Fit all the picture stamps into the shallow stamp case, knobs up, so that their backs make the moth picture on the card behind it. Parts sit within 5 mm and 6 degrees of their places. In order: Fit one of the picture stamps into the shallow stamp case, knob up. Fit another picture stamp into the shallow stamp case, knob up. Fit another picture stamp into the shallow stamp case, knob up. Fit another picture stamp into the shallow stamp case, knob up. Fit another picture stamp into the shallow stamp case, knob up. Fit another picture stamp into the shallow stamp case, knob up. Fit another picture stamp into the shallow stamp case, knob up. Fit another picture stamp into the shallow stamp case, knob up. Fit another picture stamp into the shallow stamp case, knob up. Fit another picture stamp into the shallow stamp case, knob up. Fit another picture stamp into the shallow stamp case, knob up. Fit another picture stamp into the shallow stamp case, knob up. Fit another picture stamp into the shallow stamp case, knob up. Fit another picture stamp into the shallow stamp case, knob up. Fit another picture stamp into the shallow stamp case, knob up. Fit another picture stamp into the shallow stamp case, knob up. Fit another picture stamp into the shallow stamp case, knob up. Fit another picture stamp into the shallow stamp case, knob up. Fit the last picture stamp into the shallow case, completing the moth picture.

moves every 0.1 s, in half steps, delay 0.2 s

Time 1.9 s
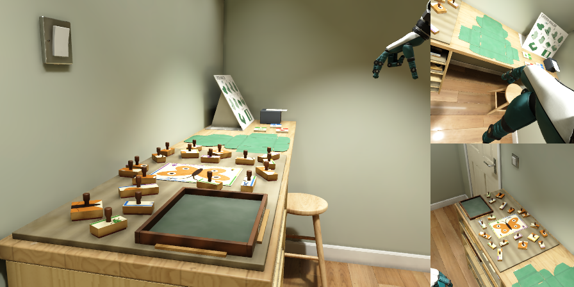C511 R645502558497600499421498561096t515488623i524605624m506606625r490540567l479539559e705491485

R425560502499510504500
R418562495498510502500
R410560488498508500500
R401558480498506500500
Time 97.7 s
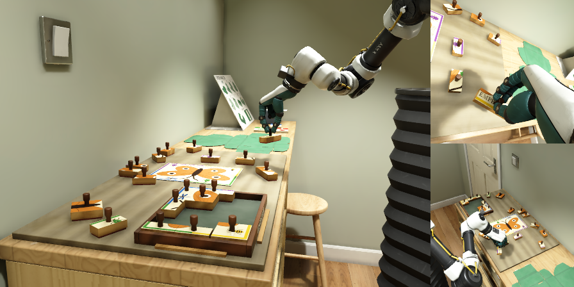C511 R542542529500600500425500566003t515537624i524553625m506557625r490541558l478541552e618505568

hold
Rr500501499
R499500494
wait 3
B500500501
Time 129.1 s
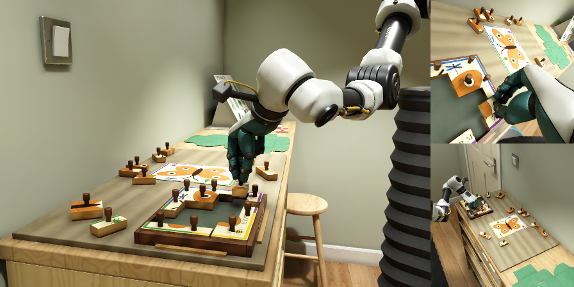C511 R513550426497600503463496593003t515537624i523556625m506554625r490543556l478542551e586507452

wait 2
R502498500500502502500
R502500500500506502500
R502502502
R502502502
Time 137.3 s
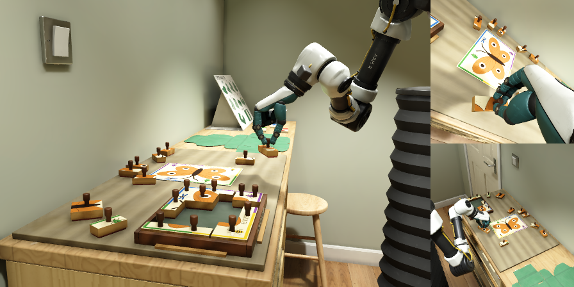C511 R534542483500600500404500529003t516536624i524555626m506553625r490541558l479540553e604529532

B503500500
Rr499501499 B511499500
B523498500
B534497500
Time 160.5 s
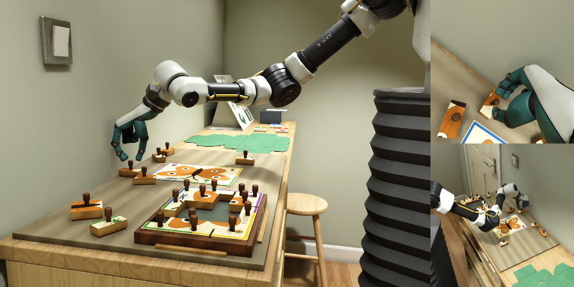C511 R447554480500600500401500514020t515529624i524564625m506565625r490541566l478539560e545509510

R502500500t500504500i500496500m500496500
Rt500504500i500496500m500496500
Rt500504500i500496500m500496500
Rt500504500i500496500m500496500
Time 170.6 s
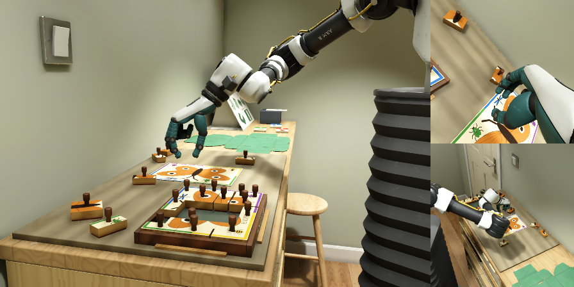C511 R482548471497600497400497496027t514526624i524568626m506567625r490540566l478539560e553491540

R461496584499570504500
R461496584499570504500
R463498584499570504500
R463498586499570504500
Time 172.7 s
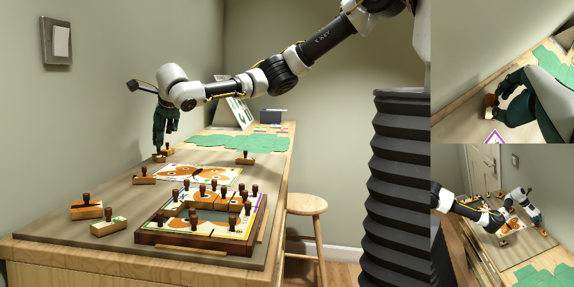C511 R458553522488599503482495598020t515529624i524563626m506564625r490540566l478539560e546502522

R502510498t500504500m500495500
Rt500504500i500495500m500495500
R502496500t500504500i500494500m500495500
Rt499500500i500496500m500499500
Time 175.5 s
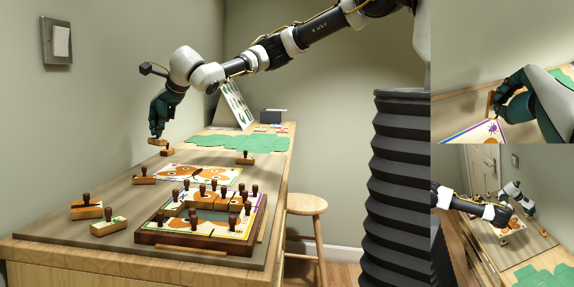C511 R458542506488599498449496586003t515537624i524553625m506556625r490543556l478542551e544484534

B537515546
B531512538
B518507523
hold
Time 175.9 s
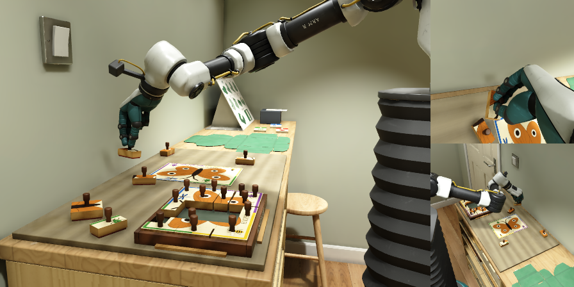C511 R447542465488599497438495578003t515537624i524553625m506556625r490543556l478542551e530486507

hold
hold
hold
hold
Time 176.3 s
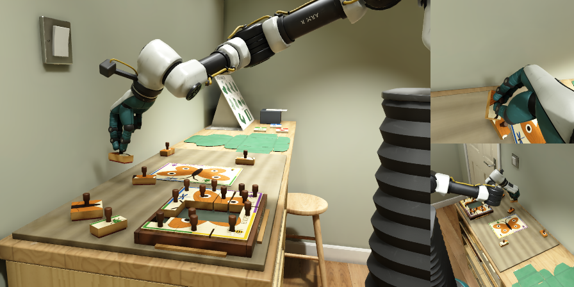C511 R446542460488599496436495577003t515537624i524553625m506556625r490543556l478542551e525483500

hold
hold
hold
hold
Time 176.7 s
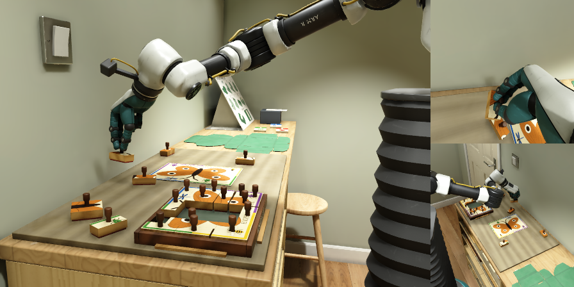C511 R446542459488599496436495577003t515537624i524553625m506556625r490543556l478542551e526485499

R501496494500494500500
R498496480502486500500
R493494463504474499500t500510497m500494497
R486494446506460501500
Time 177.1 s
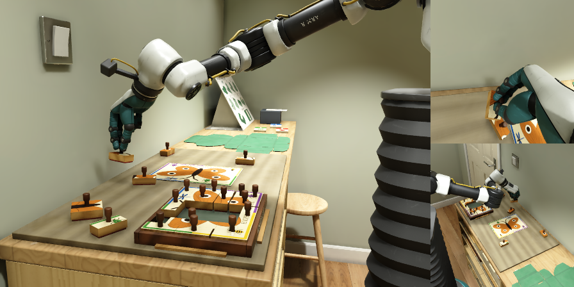C511 R446542459488599496435495576003t515537624i524553625m506556625r490543556l478542551e526485499

R483496430506446501500
R483498420506434501500
R487496417508428501500
R489496417508422501500
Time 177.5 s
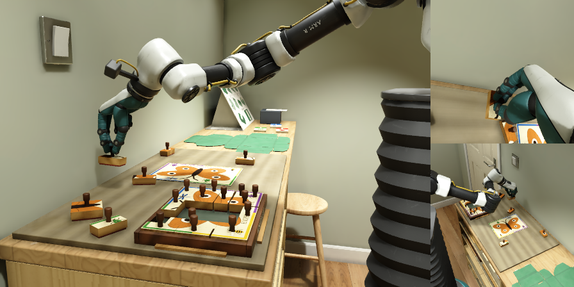C511 R443542447490599497416493553003t515537624i524553625m506556625r490543556l478542551e528494494

R493496420508422499500
R498498423508420497500
R505496428506418497500
R512496433506416497500
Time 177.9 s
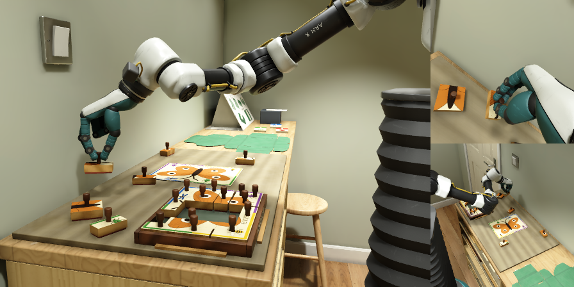C511 R441542432492600498400493504003t515537624i524553625m506556625r490543556l478542551e529499489

R519496440504414497500
R524496445504414497500
R530496452504414497500
R537496457503414495500
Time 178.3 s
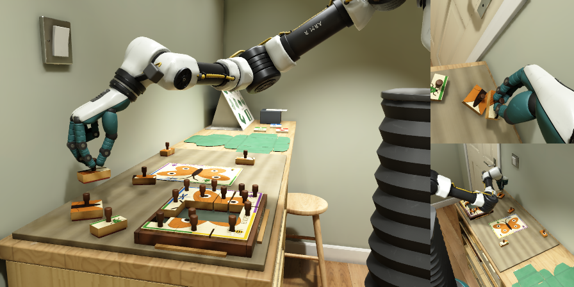C511 R444542419496600499414496449003t515537624i524553625m506556625r490543556l478542551e527498487

R545496465503414495500
R550496471501412496500
R555496480501414496500
R564496484501412494500
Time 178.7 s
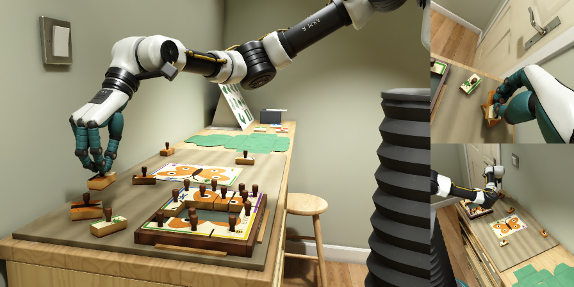C511 R451542411499600500456499410003t515537624i524553625m506556625r490543556l478542551e524496483

R570496491501416494500
R573496497499418494500
R578496504499418494500
R581496510499420494500
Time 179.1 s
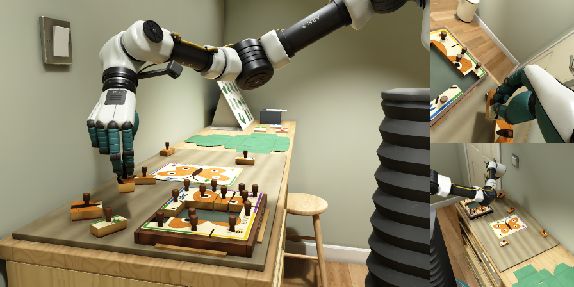C511 R461542408502600500505500400003t515537624i524553625m506556625r490543556l478542551e522495478

R584498517499424494500
R587498521499424494500
R582498524499432496500
R575498523499440496500
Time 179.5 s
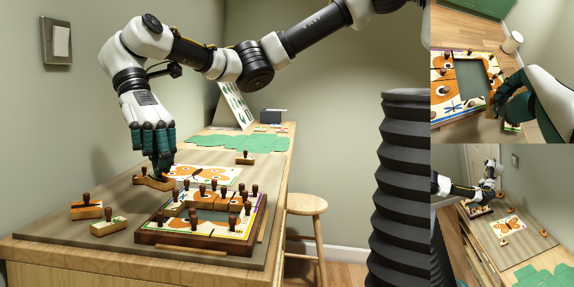C511 R478542410505600500561497421003t515537624i524553625m506556625r490543556l478542551e521497474

R559504522499456496500
R544510516499470496500
R524522510502484498500
R511532504
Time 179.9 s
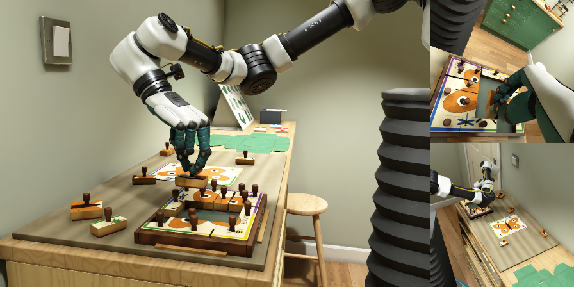C511 R491543414507600501585495448003t515537624i524553625m506556625r490543556l478542551e523498476

R504532501
R504526499500500500500
R502512500
hold
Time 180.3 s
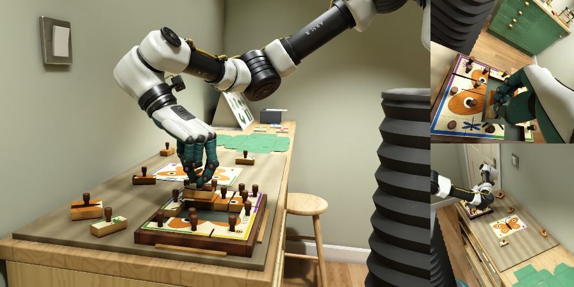C511 R493549415507600502588494452003t515537624i524553625m506556625r490543556l478542551e525502475

hold
hold
R502498500t501510497i499497499m499493497
R502500498500504500500
R499502496500506500500
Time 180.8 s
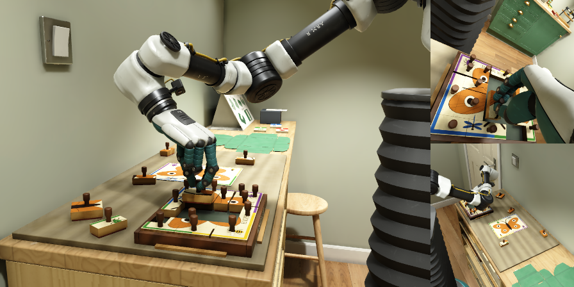C511 R493550415507600501588494452003t515537624i524553625m506556625r490543556l478542551e526503474

R500504498
R502504500
R504506499
R504506499
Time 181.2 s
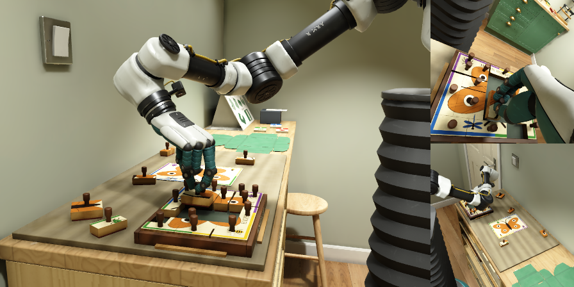C511 R492551414508600501586494450003t515537624i524553625m506556625r490543556l478542551e526503474

R502508500
R500508502
R501508504
R499506504
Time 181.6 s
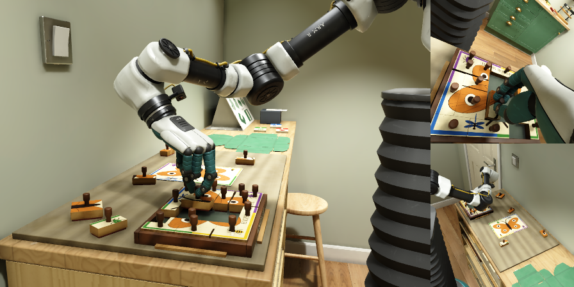C511 R492553414508600501586494450003t515537624i524553625m506556625r490543556l478542551e526504473

R501508504
R500506502
R502504502
hold
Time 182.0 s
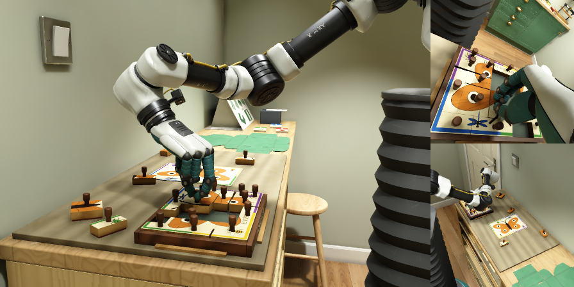C511 R492555415508600501586494450003t515537624i524553625m506556625r490543556l478542551e527505473

R502498500
hold
Rt500509497i499496499
Rt500504499i500498500m500497499
Rt500499500i500501500m500501500
Rt500498500i500503500m500502500
Rt500496500i500505500m500504500
Rt500489500i500513500m500510500r500499502l500499502
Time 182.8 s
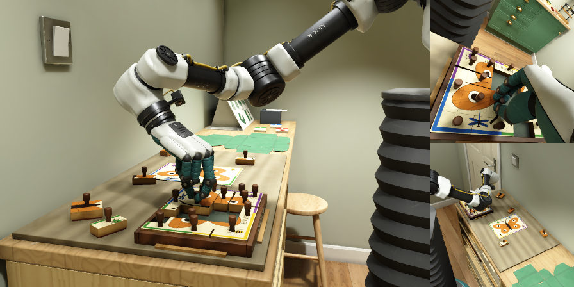C511 R492556415508600501586494450004t515537624i524554626m506557625r490543556l478542551e527505472

Rt500491501i500514500m500511500r500499504l500499503
Rt500494500i500509500m500507500l501497504
Ri500502500m501502500r500499506l501499505
Rr500500504
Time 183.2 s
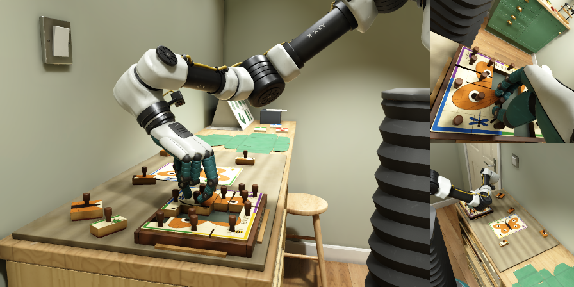C511 R492556415508600501586494450018t515530624i524562626m506564625r490542557l478541552e527505472

Rr500501503l500500503
R502490500r500500502
R502482500l500500502
R502472500
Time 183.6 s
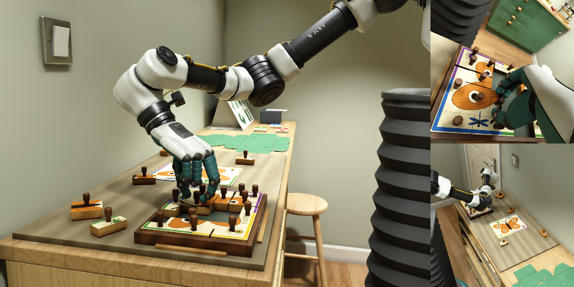C511 R492556415508600501586494450026t515527624i524567626m506568625r490541563l479540557e527505472

R502464500r500499501
R493464495500506502500r500499501
R482472489500514502500
R466482480500526502500r500500501
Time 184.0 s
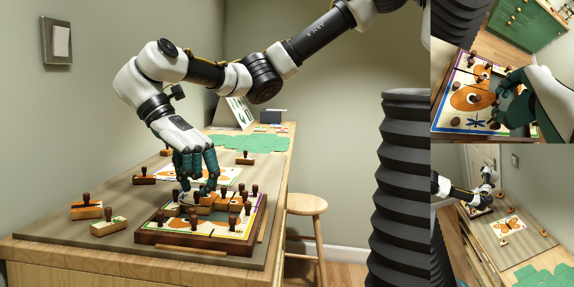C511 R492553415507600501586494450026t515527624i524567626m507568625r490541565l478539559e526503474

R450492473503538504500
R439496466503546504500
R430498462501552506500
R425496459501554506500
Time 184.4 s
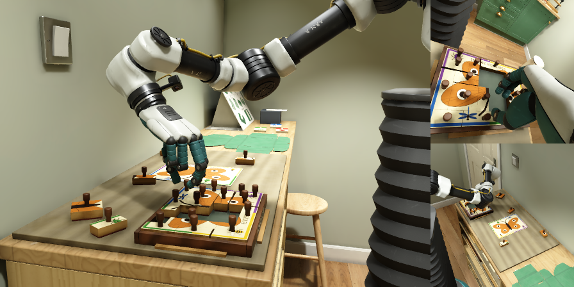C511 R487548412506600501580495440026t515527624i524567626m507568625r490540566l478539559e524501471

R425496459501554506500
R428498460501552506500
R432500464501552506500
R441504468501544506500
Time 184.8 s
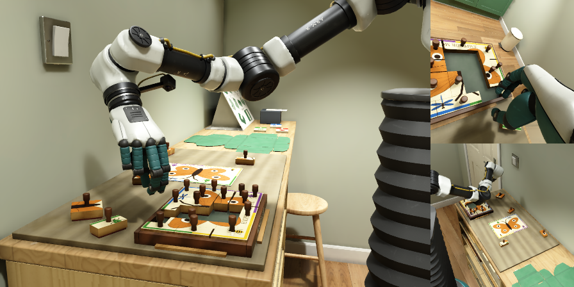C511 R470548404504600500551498414026t515527624i524567626m507568625r490540566l478539559e522501463

R455510476499534506500
R473514485499522506500
R488512492501512504500
R498506498
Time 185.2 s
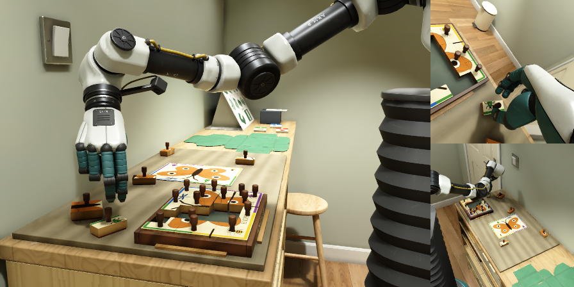C511 R458550397501600500523500403026t515527624i524567626m507568625r490540566l478539559e521499454

hold
hold
hold
hold
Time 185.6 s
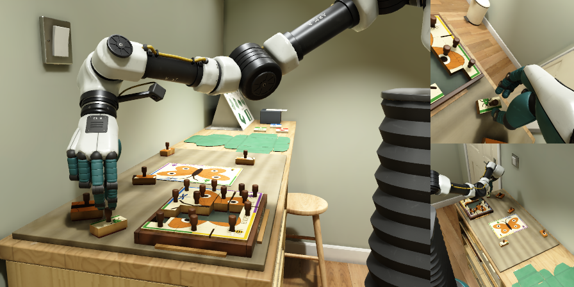C511 R456552396500600500518500402026t515527624i524567626m507568625r490540566l478539559e521499452

hold
R504494501
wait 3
R504508499t500504500i500494500m500495500
R502518500
R504522497i500494500m500495500
R502516500t500503501i499494500m500495500
R504508501i500494500m500495500
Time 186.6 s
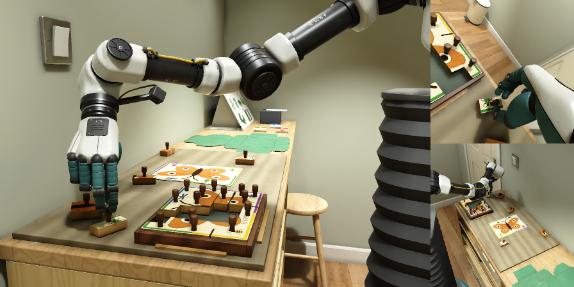C511 R456553396500600500518500402022t515528624i524564626m507566625r490540566l478539559e522500451

Rt500503500i500494500m500495500
R504496501t500506500i500494500m500495500
Rt500506500i500494500m500495500
Rt500505500m500495500
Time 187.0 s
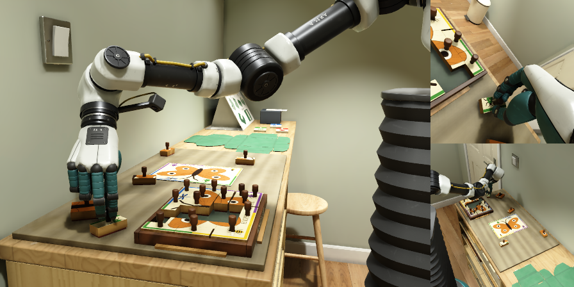C511 R456557396500600500518500402011t515532625i524556626m507559625r490540566l478539559e522500450

Rt500503499i499496499m500498499
Rt500508497i498495498m499497498r500500498l501500499
R504494501t501512495i498494497m499495496r500500497l501500497
R504484501t501513495
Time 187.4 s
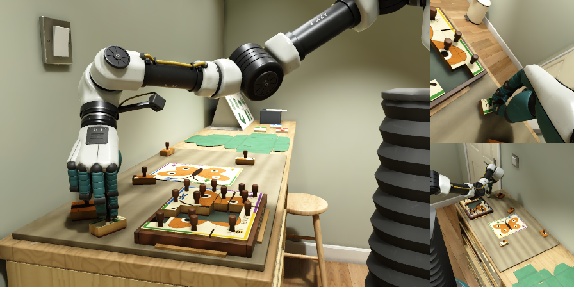C511 R456557396500600500518500402005t515535625i525553627m507556626r490540566l478539559e522500449

R504468501t502513496i498494498m500493497r500500497
R504450501t501512497r500500497l501500498
R506438501500498500500l501500498
R519438503500490498500r500500497l500500498
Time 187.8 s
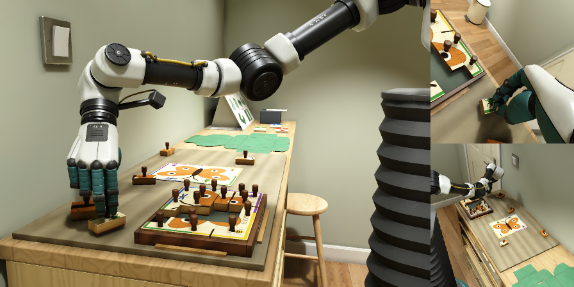C511 R456555396500600500518500402002t515537624i524552626m506556625r490540563l479540557e522500451

R536446506498480498500l500500498
R555464510498466498500
R571482511498456498500r500501497l500501498
R579492512497450496500
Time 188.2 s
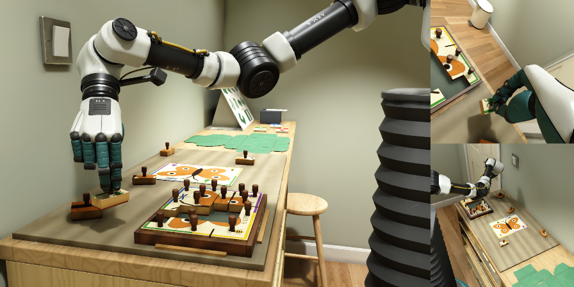C511 R459544396500600500524500403002t515536625i524552626m507556626r490540560l479540554e521499455

R577496512497452496500
R563502511498460498500r499501499l500501499
R544510506498472498500
R525522502500486498500
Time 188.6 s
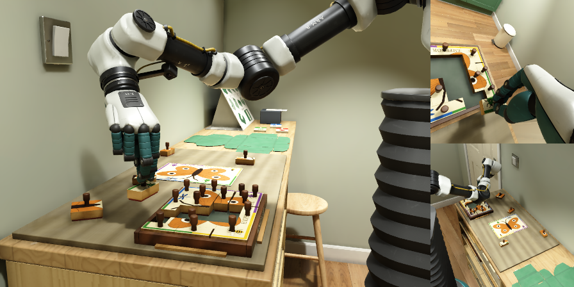C511 R471542398501600499549498413002t515536625i524552626m507556626r491541557l479541552e522500462

R513530502500494498500r500502499
R504532501
R502524502
R502512500
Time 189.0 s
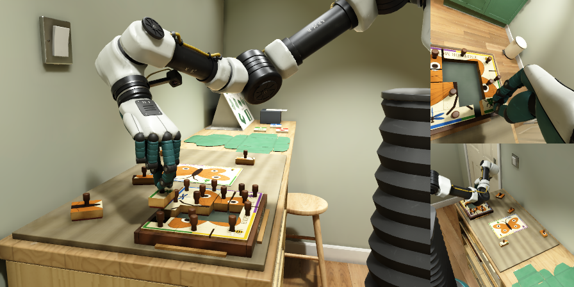C511 R479546399503600498563497423002t515536625i524552626m507556626r490542556l478541551e524503463

hold
hold
R504496499
hold
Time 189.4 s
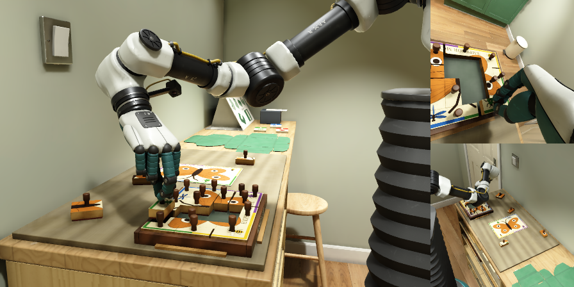C511 R478550399503600498563497423002t515536625i524552626m507556626r490543556l478541551e524504462

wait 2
R502498502502502500500
R502500502502504500500
R504502501
R504504499
R502504500
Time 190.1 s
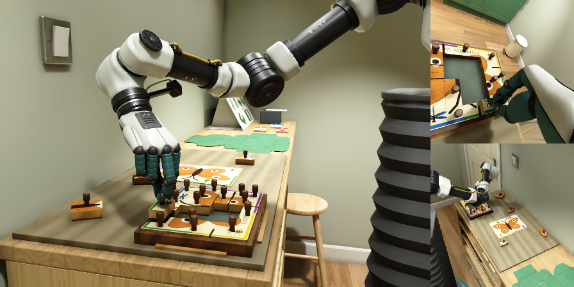C511 R478550399503600499562497422002t515536625i524552626m507556626r490543556l478541551e525504461

R502504500
R504502499
R506502499
R506502501
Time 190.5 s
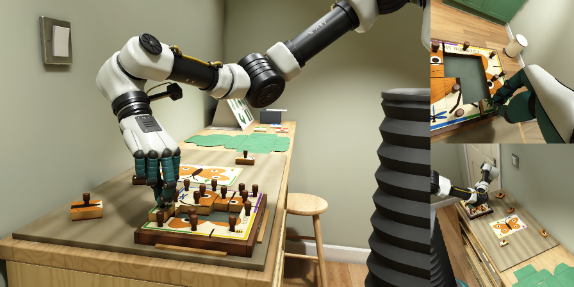C511 R478552399503600499562497422002t515536625i524552626m507556626r490543556l478541551e525504461

R504504501
R502506502
R498506500
R498508500
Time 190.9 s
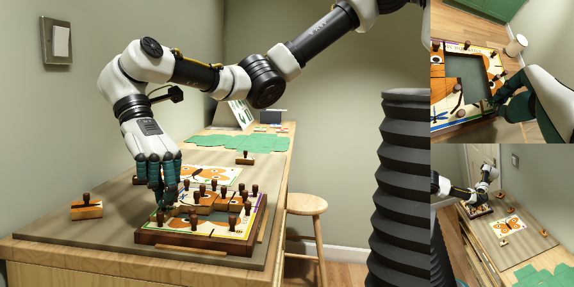C511 R479553399503600499562497422002t515536625i524552626m507556626r490543556l478541551e525505461

R500508500
hold
hold
Rt502510497i499495498
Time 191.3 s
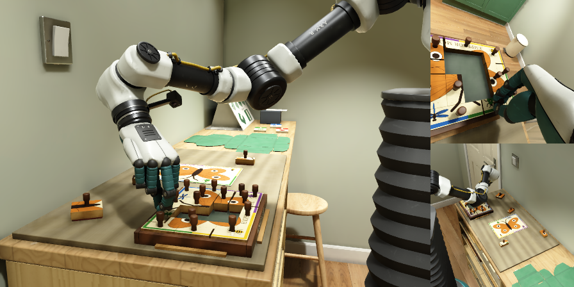C511 R478556399503600499562497422002t515536625i524552626m507556626r490543556l478541551e526505460

Rt501504499i500498499m500497499
Rt500499500i500501500m500501500
Rt500497500i500503500m500503500
Rt500495500i500505500m500505500
Rt500488500i500515500m500512500r500498503l500499502
Rt500491500i499517500m500511500r500497504l500498505
Rt500496500i499510500m500506500r500498507l500499504
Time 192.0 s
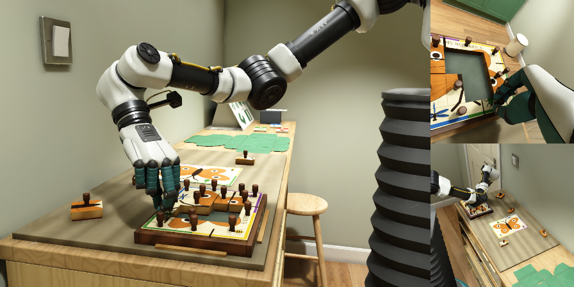C511 R478556399503600499562497422007t515534625i524554626m507558626r490543556l478541551e526505460

hold
Rr500499503l501500502
Rr500500502
R502490500r500500502l500500502
